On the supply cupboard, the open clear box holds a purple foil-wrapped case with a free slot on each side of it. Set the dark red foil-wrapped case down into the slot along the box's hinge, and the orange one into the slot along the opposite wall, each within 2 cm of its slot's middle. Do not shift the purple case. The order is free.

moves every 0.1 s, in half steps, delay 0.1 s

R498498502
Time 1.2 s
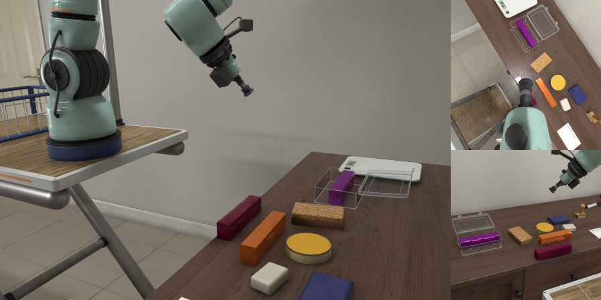C515 R512524457558578525563477426040e435410468

R494510497497504504500
R489528492494508511500
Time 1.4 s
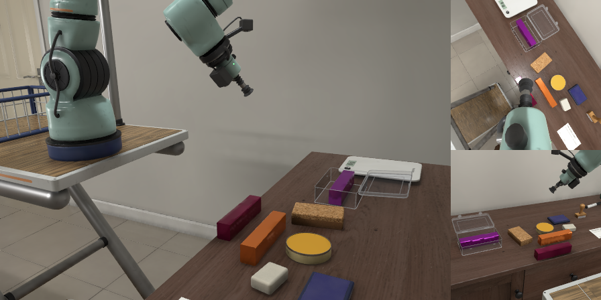C515 R511524457558578525563477425040e435410468

R485542490492512517500
R483552490489516523500
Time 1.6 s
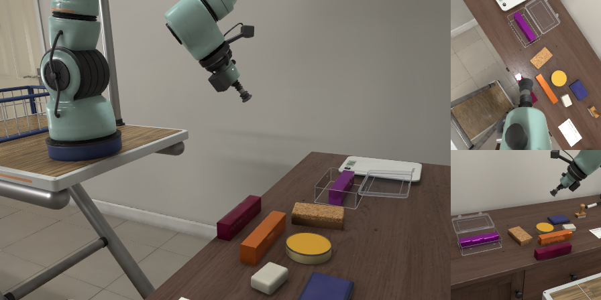C515 R510528456554581521561479424040e437411468

R483554490488520527500
R485552490488522527500
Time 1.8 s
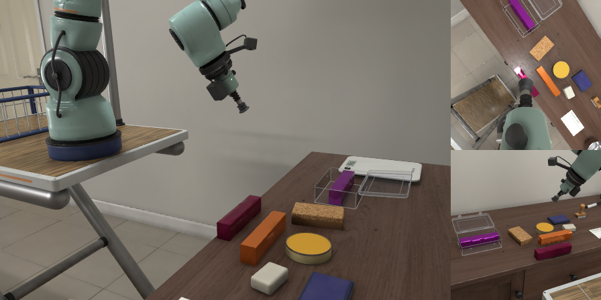C515 R509534455547587514558481420040e441412468

R487552490489522525500
R487554492489524523500
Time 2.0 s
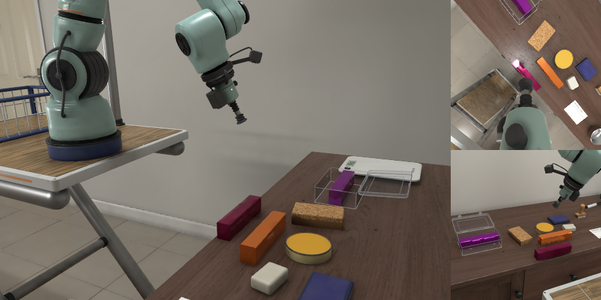C515 R507540453539592507553483417040e446413471

R485558492489526523500
R485564490491528521500
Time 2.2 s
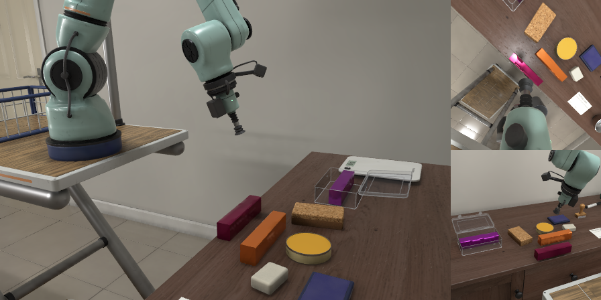C515 R506547452532595500546484413040e454416476

R487574490494530515500
R485586490495530509500
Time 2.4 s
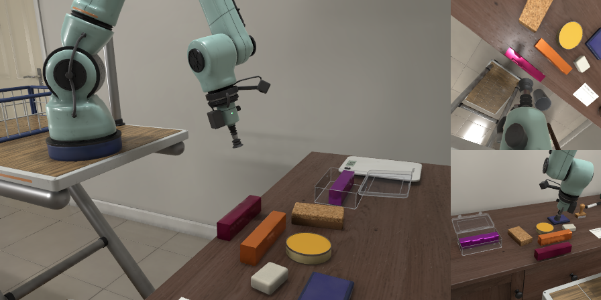C515 R505554451524597494538485409040e463421481

R487576492497524506500
R491550495500516502500
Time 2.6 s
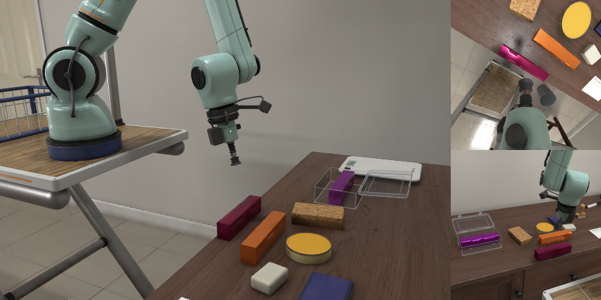C515 R503564450520597490528484405040e473427481

R494524497
hold
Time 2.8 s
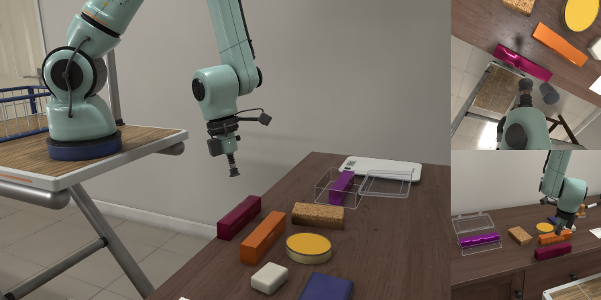C515 R503569449519598489523485404040e478431478

R498498502
hold
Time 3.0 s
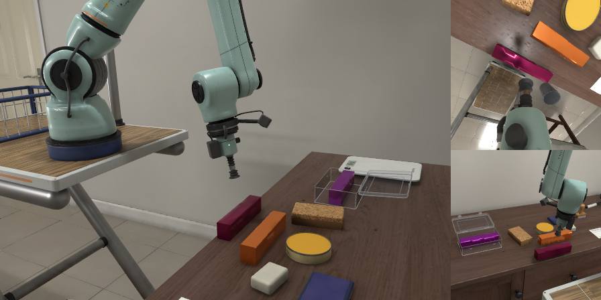C515 R503569449519598489523485404040e479432476

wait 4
R496496501
hold
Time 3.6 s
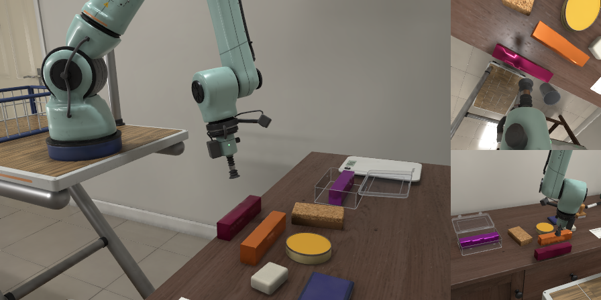C515 R503569449519598489523485404040e479432476

hold
R500502500
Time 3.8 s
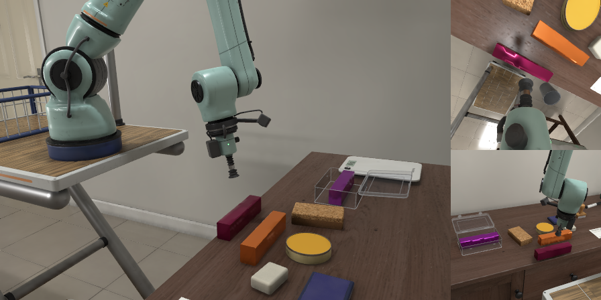C515 R502569449519598489524485404040e479431476

R502516498501500504500
R507532495505500507500
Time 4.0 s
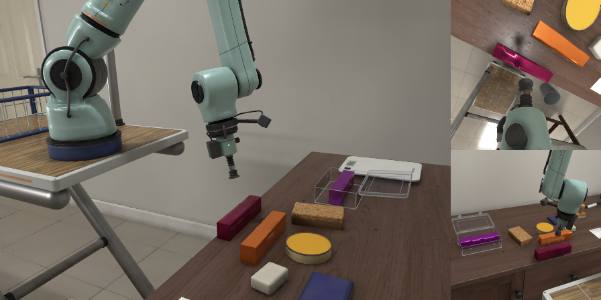C515 R503569449519598489524485404040e479432476

R509546493507502509500
R507550493507502511500
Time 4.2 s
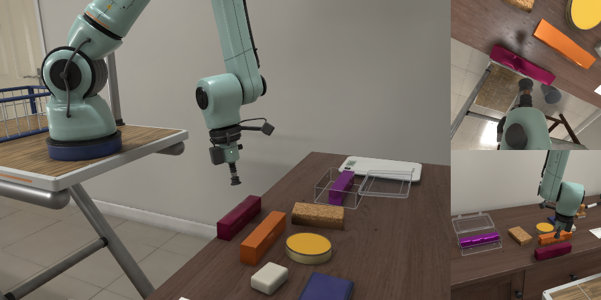C515 R504574448516598492524488404040e483435475

R504544497505500509500
R502538498503500506460
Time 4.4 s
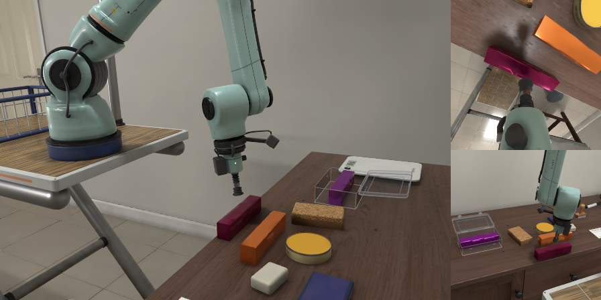C515 R505580448511599494524491403040e488440474

R500528500
R500520500
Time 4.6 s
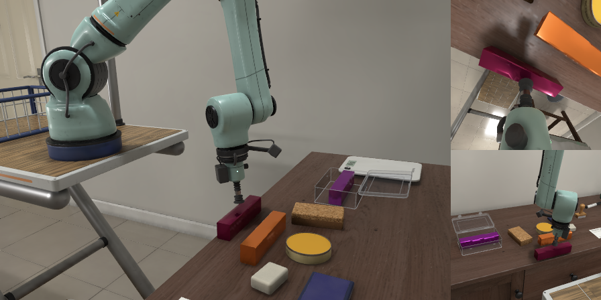C515 R505584448509599495524493403040e492444473

R498516500
R498512502
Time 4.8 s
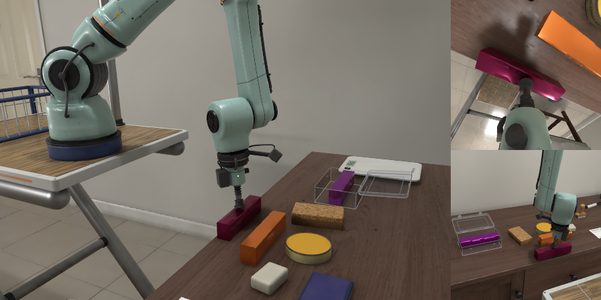C515 R505586448509599495524493403000e493446471

R498506502500500500500
hold
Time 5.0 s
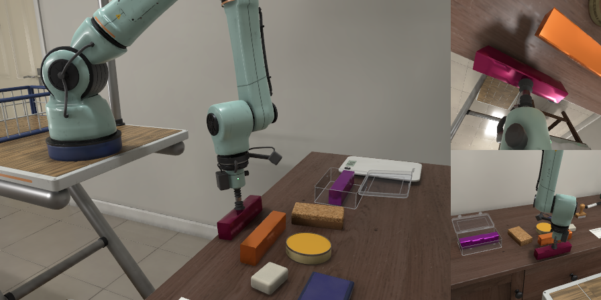C515 R505587448509599495524493403000e494447470

hold
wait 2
R506474503
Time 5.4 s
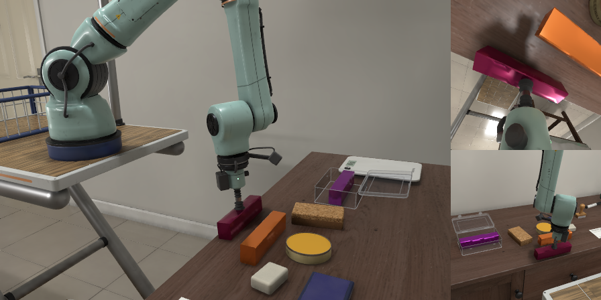C515 R505587448509599495524493403000e494448469

R514442504498500498500
R525416509495500491500
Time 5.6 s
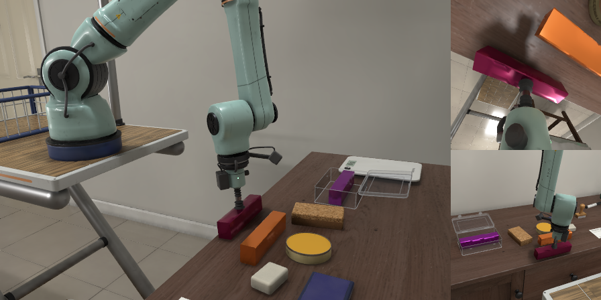C515 R505585448509599495524493403000e494446472

R537406513492500485500
R558418522489500478500
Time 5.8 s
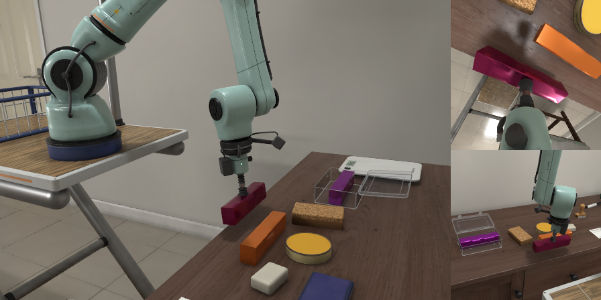C515 R508576449512599493524491403000e488440480

R579438531485500474500
R592466539482500471500
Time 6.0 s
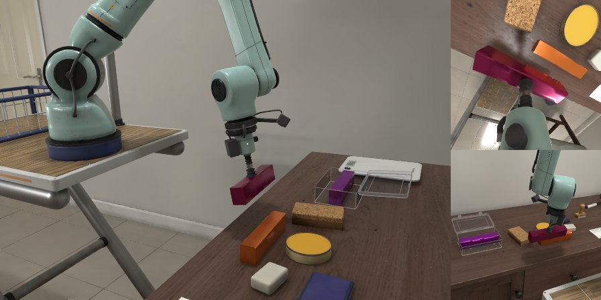C515 R514567451520597490523485404000e482435488

R597490543484500472500
R599500544491500481500
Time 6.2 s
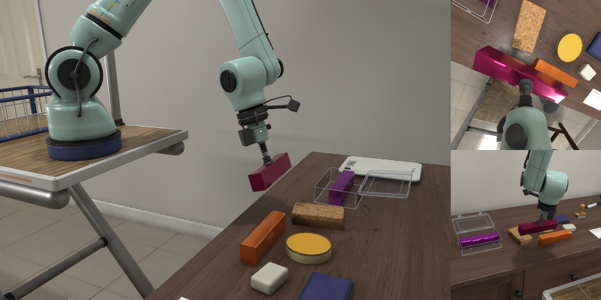C515 R524563455530594483521477405000e480435495

R599500544499500492500
R599498546509500509500e526566588
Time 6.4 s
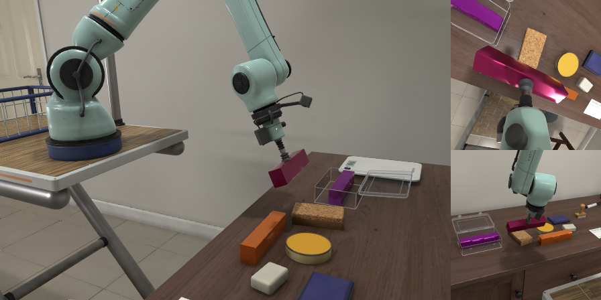C515 R535563460537591480519472406000e482439502

R597498545517498522500
R589498544520498529500
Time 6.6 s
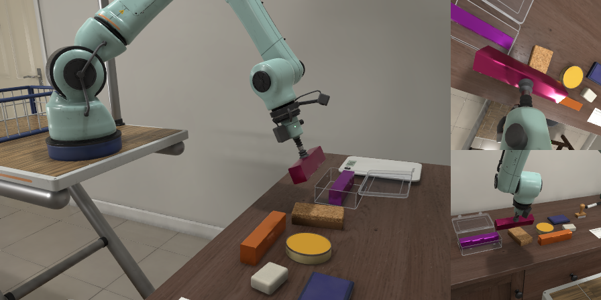C515 R547563465535592483519475405000e485446512

R583498540520500531500
R583500541522500531500
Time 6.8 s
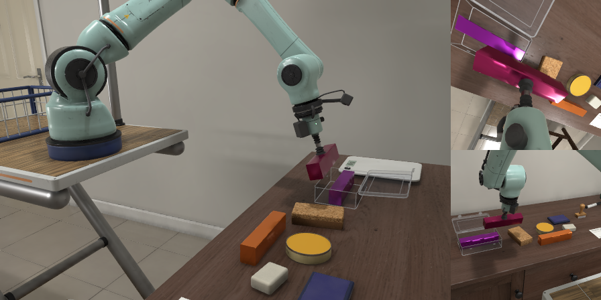C515 R557563470524597490522484404000e489454516

R583504541522498531500
R577526541520498529500
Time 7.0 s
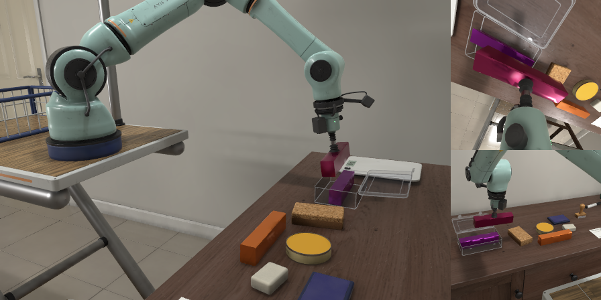C515 R566563474512599497524495403000e495461515

R568546535519500525500
R541542522512500514500
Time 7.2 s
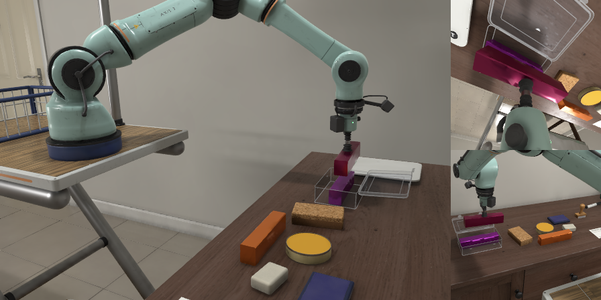C515 R575566479500600505524504403000e502470510

R513526508
R499510504
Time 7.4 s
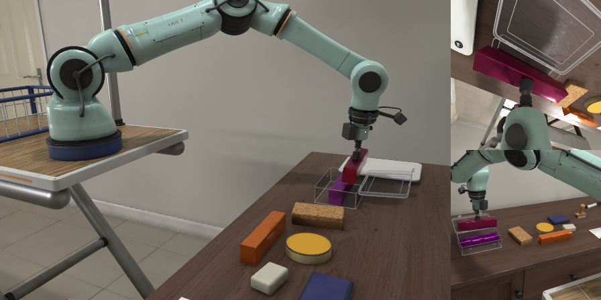C515 R580571481493599509524511403000e507478506

hold
R498498500500500500500
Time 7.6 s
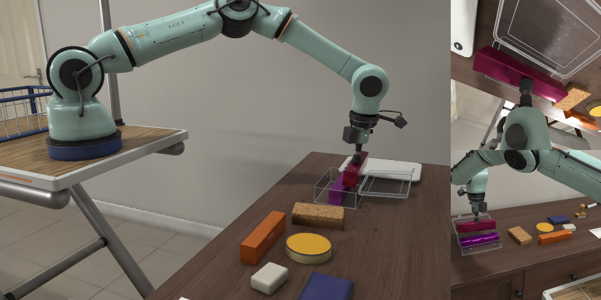C515 R580573482494599510524511404000e507479506

hold
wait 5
R500500500
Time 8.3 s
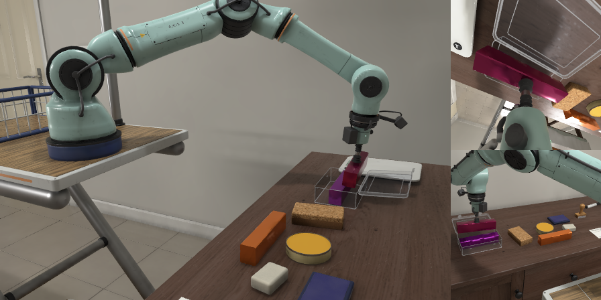C515 R580573482494599510524511404000e507479506

R500504500
R498508500
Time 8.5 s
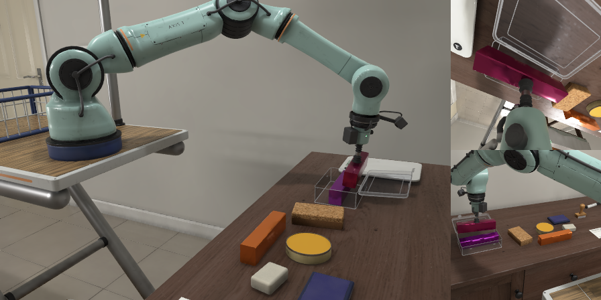C515 R581573482494599510524511404000e507480506

R498508500
R498508498
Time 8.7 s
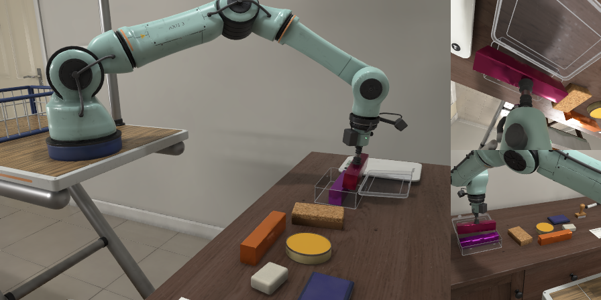C515 R580574482494599510524511404000e507480506

R500506498
R500502498
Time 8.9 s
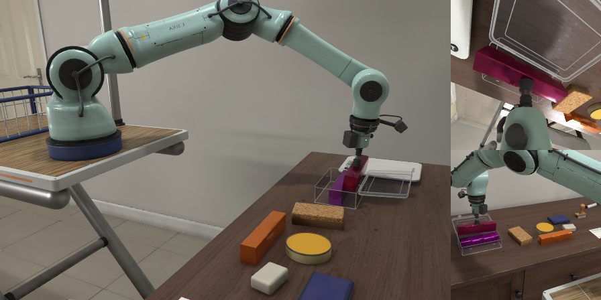C515 R581575481494599510524511404000e508481506

R498500498
R499498496
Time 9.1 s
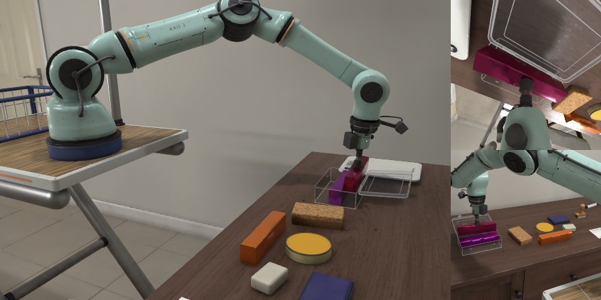C515 R581576481494599510524511404000e508482505

R498498498
R498502500498500498500
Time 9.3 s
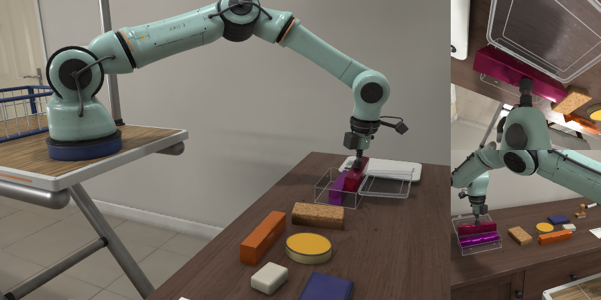C515 R581576480494599510524511404000e508482505

R496504501495500493500
R496506501495500493500
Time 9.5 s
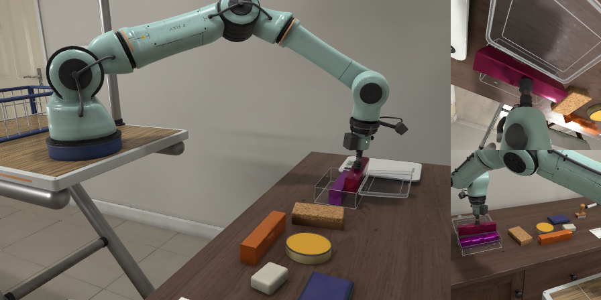C515 R581577480495599509524510403000e508482505

R498506502493500493500
R498508502493500495500
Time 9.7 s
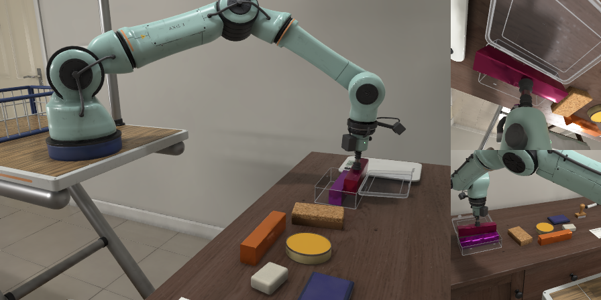C515 R580577481498600507524507403000e507481507

R497508504494500497500
R497510504494500497500
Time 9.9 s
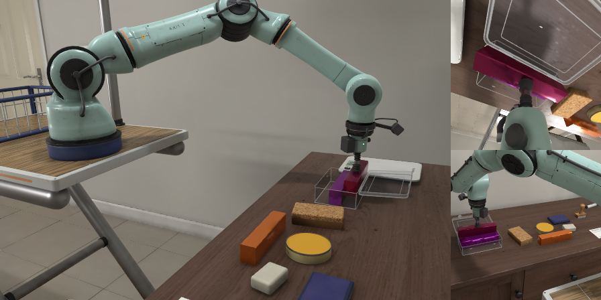C515 R580579481499600504524504403000e507481509

R497510504494500499500
R498508502
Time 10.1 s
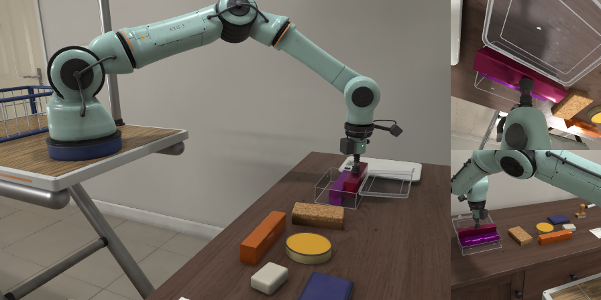C515 R580580481500600502524502403000e507482510

R498508502498502500500
R498510500
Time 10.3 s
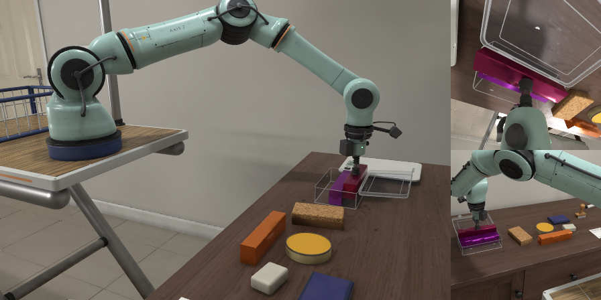C515 R580581481500600501524501403000e507483511

R498510500
R498508500
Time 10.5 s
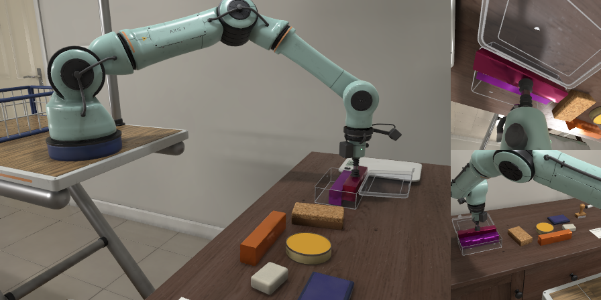C515 R580583481500600501523501403000e507484511

R500508502
R500508502
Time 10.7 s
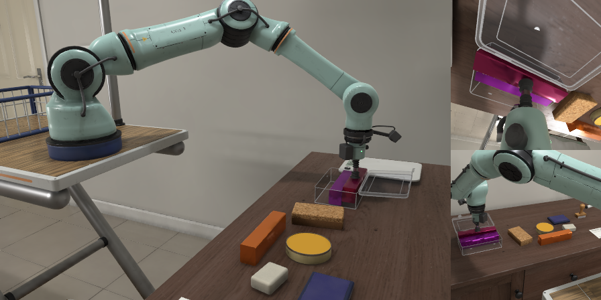C515 R580584482500600501523501403000e507485511

R498510500
R498510500
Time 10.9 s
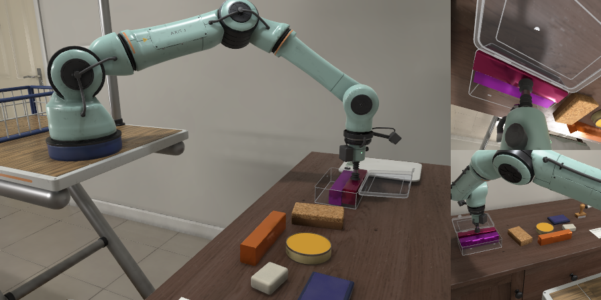C515 R580585482500600501523501403000e507486511

R498506500
hold
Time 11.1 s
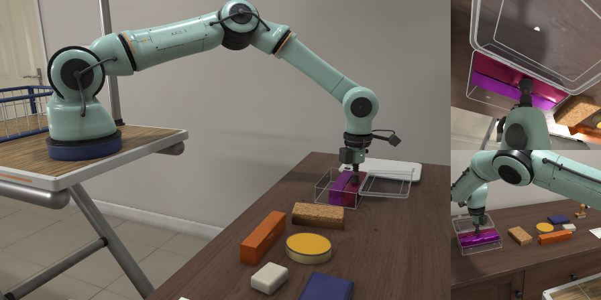C515 R580586482500600501523501403000e508487511

hold
R500498500500500500530
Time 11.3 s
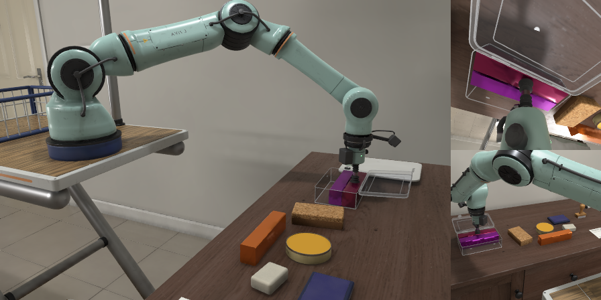C515 R580586482500600501523501403000e508487511

hold
hold
